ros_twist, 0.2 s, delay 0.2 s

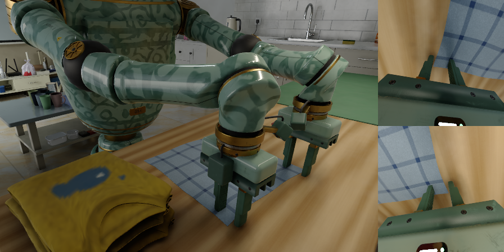R 668 -108 793, -2 0 -100, 100 0 -2, 34. L 663 113 793, -3 0 -100, -100 -1 3, 34. Base. Camera 881 -377 1083, -71 59 -38, 63 77 1

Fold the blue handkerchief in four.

right_twist: {linear: {x: 0.000, y: 0.000, z: 0.000}, angular: {x: 0.00, y: 0.00, z: 0.00}}
right_gripper: {position: 0.000}
left_twist: {linear: {x: 0.000, y: 0.000, z: 0.000}, angular: {x: 0.00, y: 0.00, z: 0.00}}
left_gripper: {position: 0.000}
cmd_vel: {linear: {x: 0.000, y: 0.000}, angular: {z: 0.00}}
